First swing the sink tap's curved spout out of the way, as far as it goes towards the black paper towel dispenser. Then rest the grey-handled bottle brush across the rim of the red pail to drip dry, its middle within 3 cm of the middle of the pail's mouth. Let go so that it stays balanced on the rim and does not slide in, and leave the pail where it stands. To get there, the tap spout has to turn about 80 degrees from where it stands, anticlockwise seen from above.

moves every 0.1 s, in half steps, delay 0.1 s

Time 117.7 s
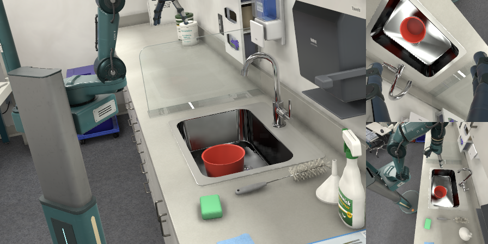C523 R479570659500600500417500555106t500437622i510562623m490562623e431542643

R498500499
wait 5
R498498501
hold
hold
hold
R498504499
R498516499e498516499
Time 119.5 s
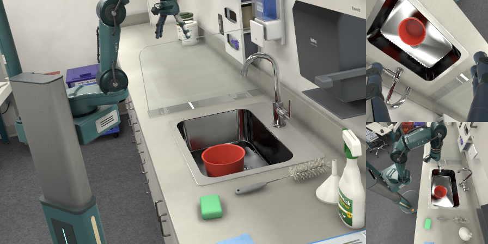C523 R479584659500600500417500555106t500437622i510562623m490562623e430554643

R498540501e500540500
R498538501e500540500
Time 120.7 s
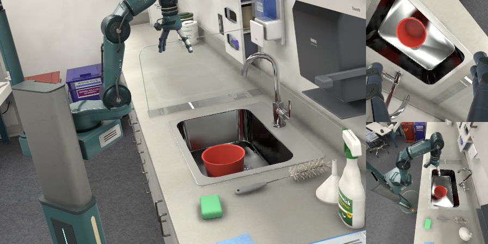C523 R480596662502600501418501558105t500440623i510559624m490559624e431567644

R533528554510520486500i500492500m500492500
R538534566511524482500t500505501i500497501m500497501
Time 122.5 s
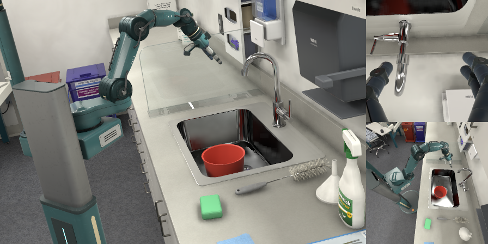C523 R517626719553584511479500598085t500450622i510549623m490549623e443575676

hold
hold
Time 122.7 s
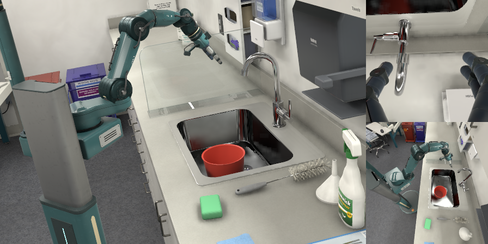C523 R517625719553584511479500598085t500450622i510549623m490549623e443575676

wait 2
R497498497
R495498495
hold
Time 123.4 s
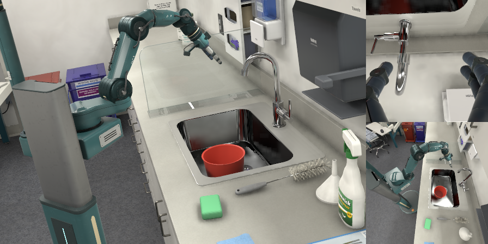C523 R517625718553584511479500598085t500450622i510549623m490549623e442574675

R511504507501500496500
R527510513503500490500
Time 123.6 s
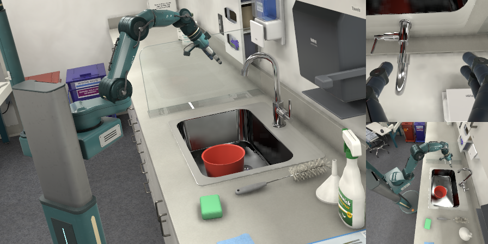C523 R518626719554583511479500598085t500450622i510549623m490549623e443575676

R548518523504502485500
R562524531506502479500
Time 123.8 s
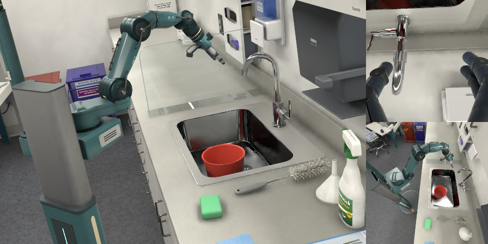C523 R523628721559580512480500598085t500450622i510549623m490549623e445577678

R573528536505500474500
R576526533505500472500
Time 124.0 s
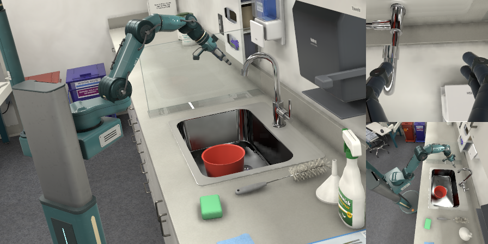C523 R531631726565575513480500598085t500450622i510549623m490549623e449582682

R566524515506498477500
R550518490505494481500
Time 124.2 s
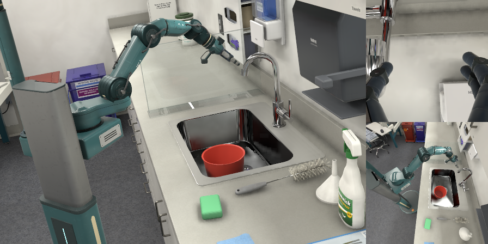C523 R539634728571569515479500598085t500450622i510549623m490549623e453586685

R528510464503490488500
R510504447502488494500
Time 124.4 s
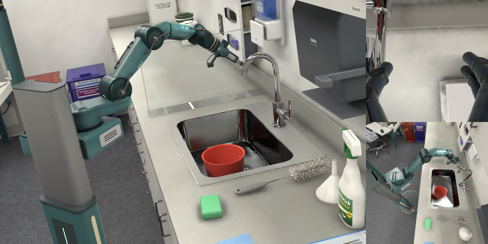C523 R543635725574565518476500597085t500450622i510549623m490549623e455586682

R499500440502486499500
R497500439502482501500
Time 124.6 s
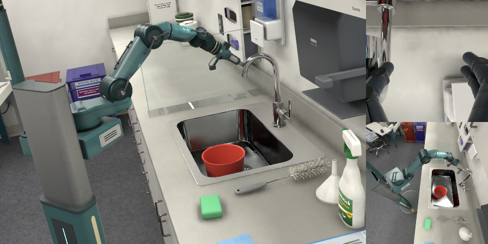C523 R543635719573564522471500596084t500451623i510549623m490549623e454583677

R501500440500480500500
R505500441500480500500
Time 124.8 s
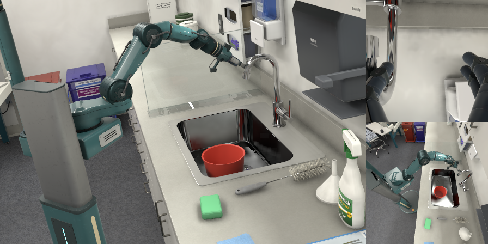C523 R543635713572564527464500593084t500451623i510549623m490549623e455582670

R509500442500480500500
R512500445499480502500t500498499
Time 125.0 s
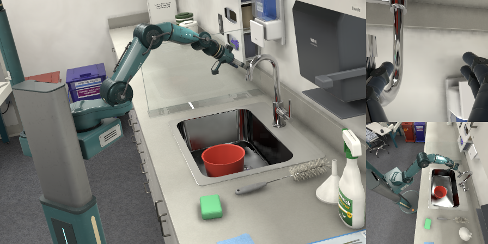C523 R544636707570564532458500591084t500451623i510549623m490549623e456582662

R518498449499480502500
R520498454502478501500
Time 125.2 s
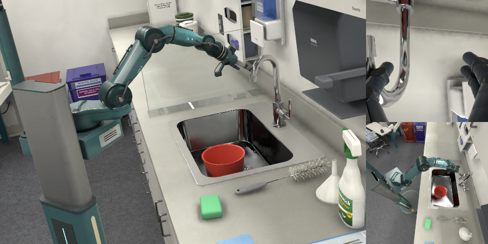C523 R546636702567565536452501588085t500450622i510549623m490549623e458585656

R524498457502478501500
R527498462502478501500t500498500
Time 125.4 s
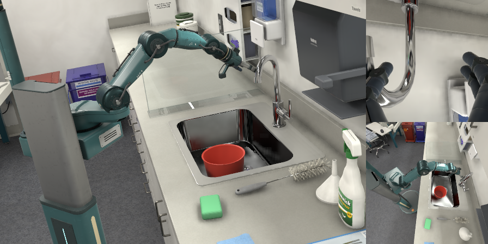C523 R549636697564565542445500584085t500450622i510549623m490549623e461589650

R524498471501480498500
R520498478501486498500
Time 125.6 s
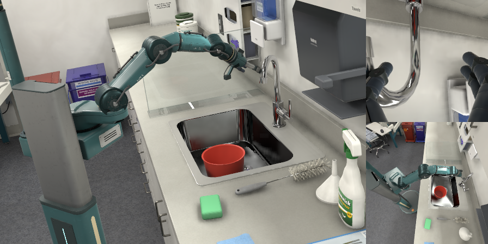C523 R552636694561564546439500579086t500449622i510549623m490549623e464593647

R509496488502492501500
hold
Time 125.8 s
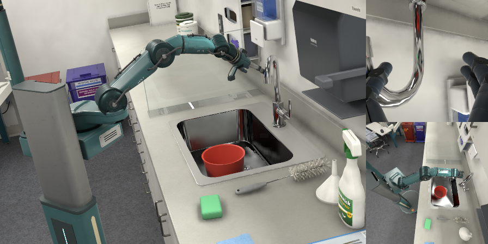C523 R554635692559564548437500577086t500449622i510549623m490549623e466594646

hold
hold
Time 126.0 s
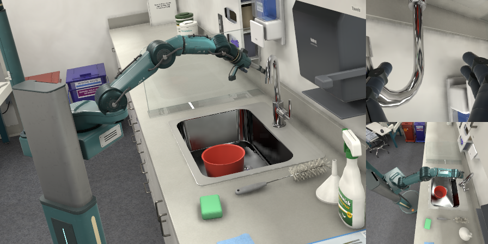C523 R554635692559564549437499577086t500449622i510549623m490549623e466595646

Rt500501500
hold
R498498501
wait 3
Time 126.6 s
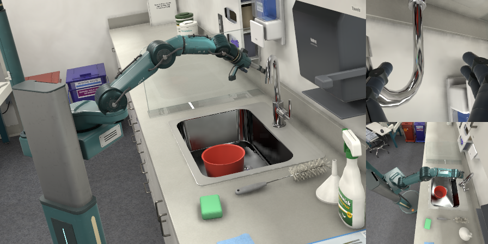C523 R554635692559564549437499577086t500449622i510549623m490549623e466595646

R498498499
R503498497
R505498495498498499500
R507498496
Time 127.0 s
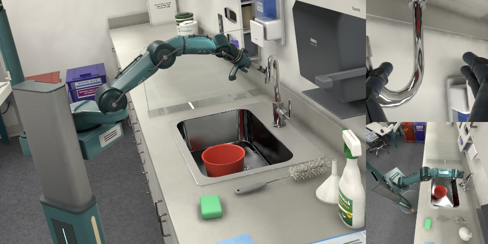C523 R555635692559564549436500577085t500450622i510549623m490549623e467595646

R507498496
R507498496
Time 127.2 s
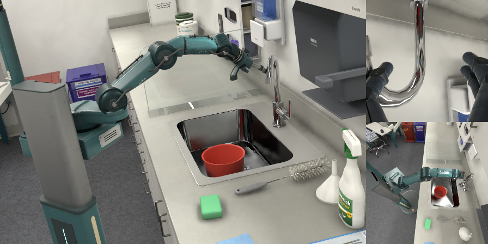C523 R556635692559565549436500577085t500450622i510549623m490549623e468596646

R507498496
R507498496
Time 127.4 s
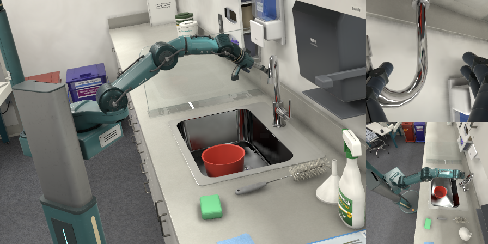C523 R556635691559565549436500577085t500450622i510549623m490549623e468597647

R509498496
R510498494t500497500
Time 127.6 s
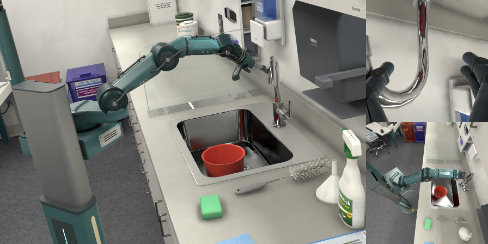C523 R557635691559565549436500577083t500452622i510549623m490549623e469597647

R496498499
Rt500494499
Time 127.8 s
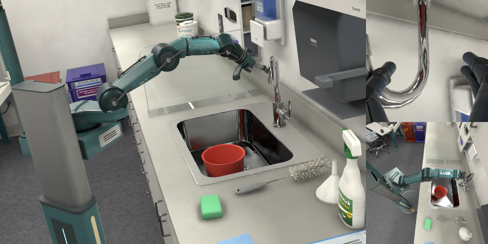C523 R558635691559565549436500577081t500454623i510549623m490549623e469598647

Rt500495499
R497498497t500495499
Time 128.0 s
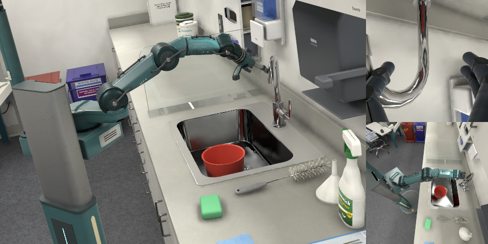C523 R557635691559565549436500577083t500452623i510549623m490549623e469597647

Rt500495499
Rt500495499
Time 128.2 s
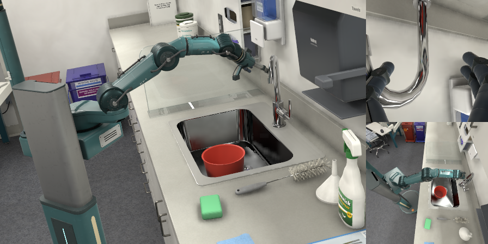C523 R557635691559565549436500577084t500451623i510549623m490549623e469597647

R492496492
R479492486497502503500
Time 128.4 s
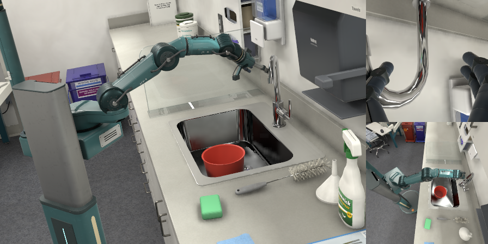C523 R557635691559565549436500577085t500450623i510549623m490549623e468597646

R460486479493502511500t500496499
R439480472488502515500
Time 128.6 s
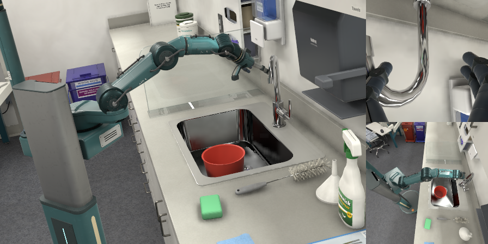C523 R555635689558567547436500577088t500447622i510549623m490549623e466593645

R426480460485504519500t500509499i500493499m500493499
R422486444484506523500t500515495i500489494m500489494
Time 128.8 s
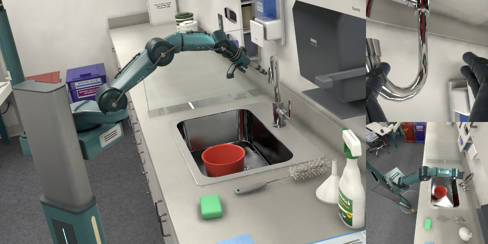C523 R548633686554572543437500578088t500446622i510549623m490549623e461587643

R432500428483510526500i500488492m500488492
R452518417483512525500t500508494i500487487m500487487
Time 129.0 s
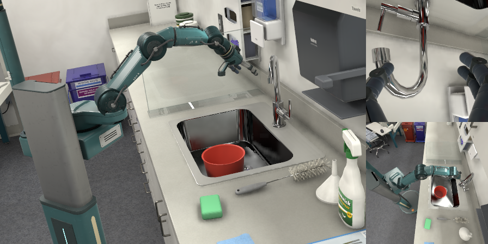C523 R540632679549579537440500580068t500458619i510540620m490540620e456582640

R468530411486514521500t500508492i500489490m500489490
R476536409489516520500t500512491i500490494m500490494
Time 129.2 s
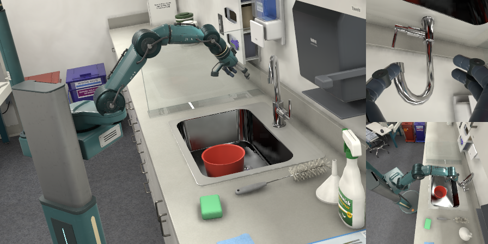C523 R535635669544585530444500583056t500462616i510532613m490532613e455581636

R481538408489516520500i500497498m500497498
R481540408489516518500i500496500m500496500
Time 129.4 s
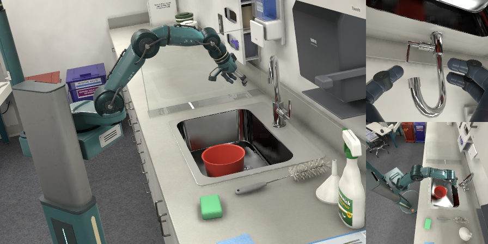C523 R533639659539589524449499586043t500470610i510527609m490527609e455581633

R481540408490516516500t500503499
R481538408492516516500t500500503i500499500m500499500
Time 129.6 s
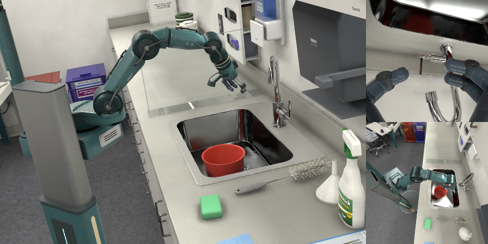C523 R531644649534592519454499589038t500473608i510525609m490525609e455582630

R481538408492516514500t500501501i500499500m500499500
R483538409494516513500t500502500
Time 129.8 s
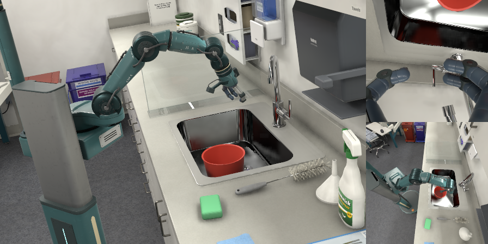C523 R529648638530594514460499592037t500473609i510524609m490524609e456583626

R482540411495516511500
R482544411496514509500
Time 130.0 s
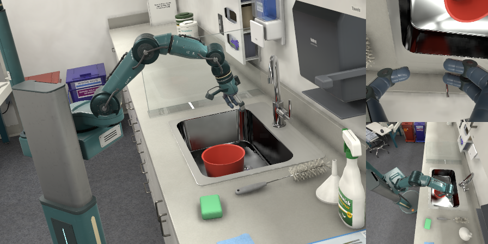C523 R528652628526596511466499594036t500474609i510524609m490524609e457584622

R482548412496512507500
R483552415497510505500
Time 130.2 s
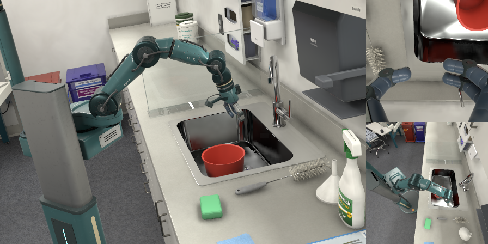C523 R526658618523597508470499595035t500475608i510524609m490524609e458586617

R484556419497508503500
R484560421499508504500
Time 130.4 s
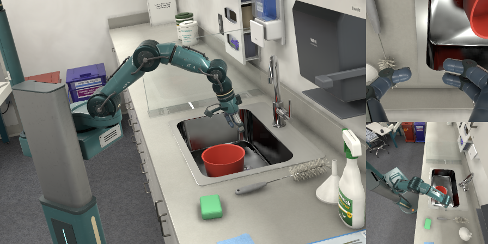C523 R524664608522597506474500596035t500475608i510524609m490524609e459589613

R484562421499506502500e513530460
R484562421498506499500
